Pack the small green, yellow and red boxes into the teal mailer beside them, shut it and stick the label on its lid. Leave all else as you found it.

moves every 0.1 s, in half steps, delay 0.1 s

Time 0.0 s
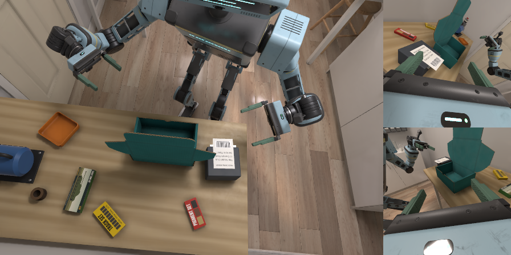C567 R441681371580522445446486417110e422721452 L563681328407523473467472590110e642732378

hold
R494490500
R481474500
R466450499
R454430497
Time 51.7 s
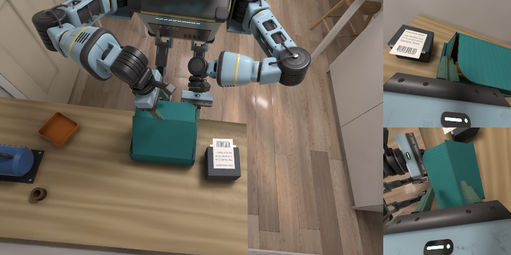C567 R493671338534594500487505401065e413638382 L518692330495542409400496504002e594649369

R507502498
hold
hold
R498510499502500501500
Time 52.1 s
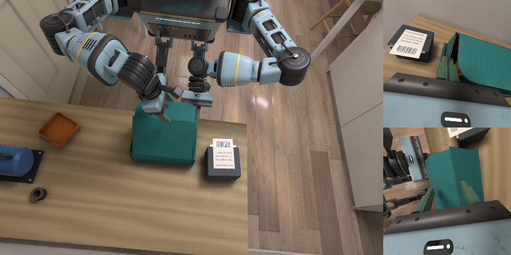C567 R496672338534594503492506400065e417639381 L518692330495542409400496504002e594649369

R496520499
R496524499504498499500
R498524499504498499500
R500524500504500499500
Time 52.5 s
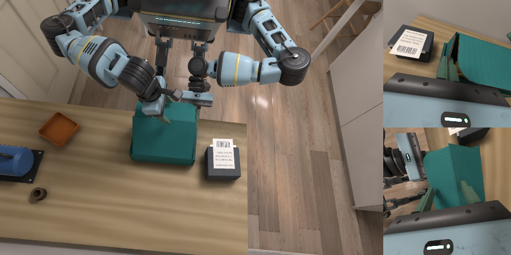C567 R496675338534594505493508401065e416641380 L518692330495542409400496504002e594649369

R500522500504500499500 L501504498504500499516
R498514499
L499502497
hold
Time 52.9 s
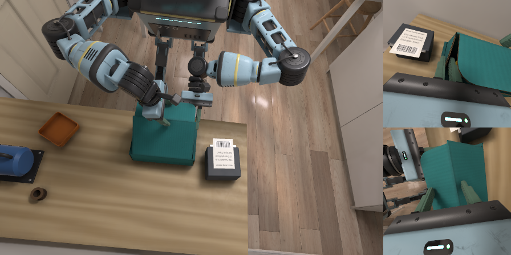C567 R496678338535593507493510401065e416643380 L518692330495542410400496504017e595650369

hold
hold
L502492513
L506484527
L520476528500500500500
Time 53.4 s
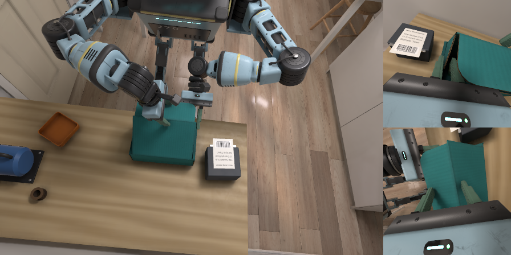C567 R496678338535593507493510401065e416643380 L518692331495543410400497504018e595649369

L542476518502500501494
L564472505505500504500e580478540
L575466490509500510500e597476558
L557462462523502518500
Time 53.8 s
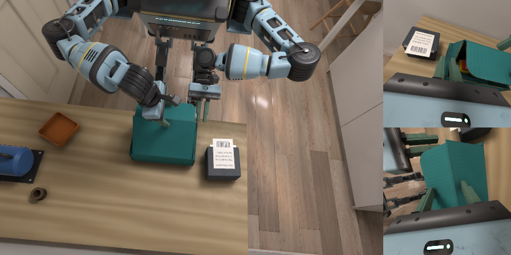C567 R495679338535593507493510401065e416643380 L527687335494544410400495504012e604646374

L527464439535506529500
R500498500 L499472422540510531500
L479490413543512529500e498494499
L459506414542514525500
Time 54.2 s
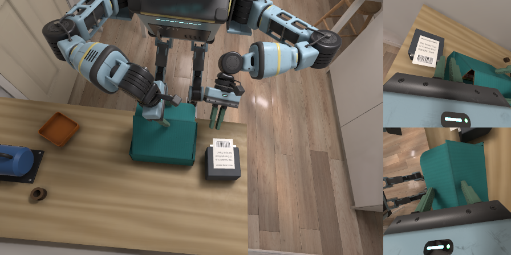C567 R496679338535594507493510401065e416644380 L534679324482561423403477505012e619644385

L442520421542518520500
L430536432541518516500
L421542442538518513500
L414546456537520508500
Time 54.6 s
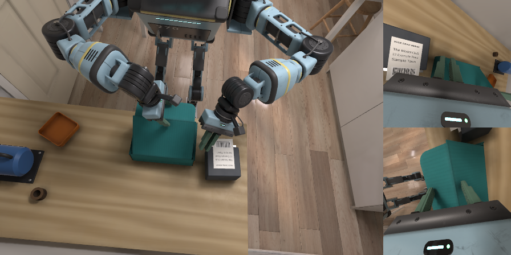C567 R496679338535594507493510401065e416643380 L523682307462577449409460506012e608645377

L409550469537520504500
L408550484535518503500
L415546495531514502500
L440546503523510501500
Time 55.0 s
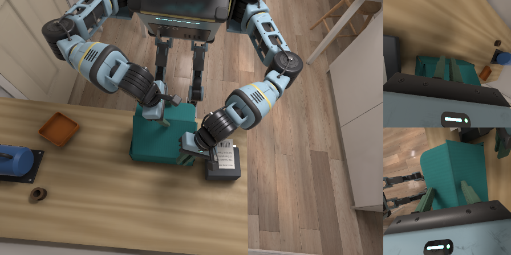C567 R496679338535593507493510401065e416643380 L504692299453585478412453507012e584652366

L468548508513506500500
L490548509
L496542511
L501530511
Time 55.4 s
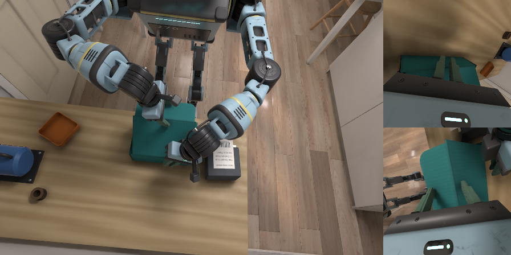C567 R495679338535594507493510401065e416643380 L495702301452587491412452506012e572658364

L502516513
L502506507
hold
L499502502
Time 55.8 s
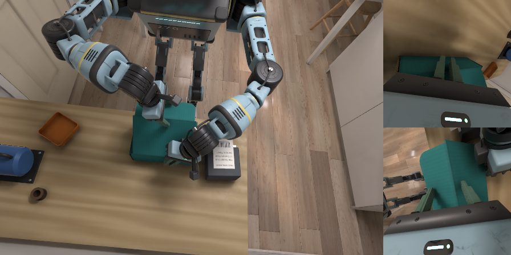C567 R495679338535594507493510401065e416643380 L496706303452587490412452506012e575660364

hold
R500502500498500499500
R499512497491500501500
R499524496483500501500
R499532496477500501500
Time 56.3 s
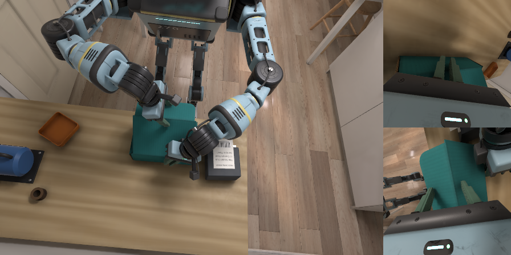C567 R495680337535594505493508401065e415643380 L496706303452587490412452506012e575660364

R498536493476500502500
R498534487478502503500
R496532480478502501500
R498528476482500502500
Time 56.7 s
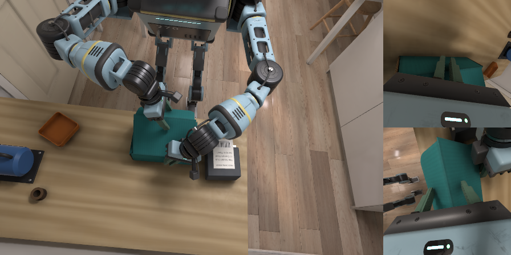C567 R495686336534594491493493401065e411645381 L496706303452587490412452506012e575660364

R498528476487500502500
R498530482
R498534493498500499503
R499532504506500500500e501510498
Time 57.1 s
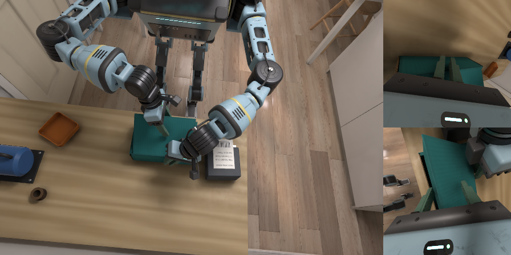C567 R495692332533592480493481402065e410648381 L496706303452587490412452506012e575660364

R501528511511500499520
R502528513513500500500
R501524509513500500500
R501520511
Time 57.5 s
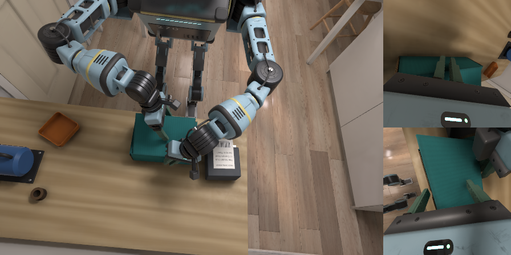C567 R495697334534593485492486401090e410650381 L496706303452587490412452506012e575660364

R500516513506500500500
R501512515
R501510515
R502510513504500499500
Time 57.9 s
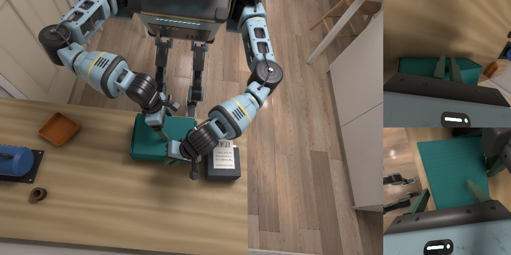C567 R495700336534593488492490401090e409651381 L495706303452587490412452506012e575660364

R501514511
R501518509
R500520506504500501500
R501520504
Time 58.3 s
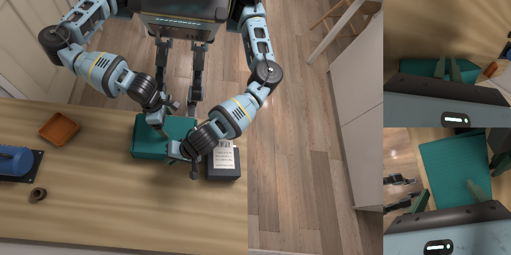C567 R495702337534593488492490401090e409652381 L495706303452587490412452506012e575660364

R501518504
R501514504
hold
hold
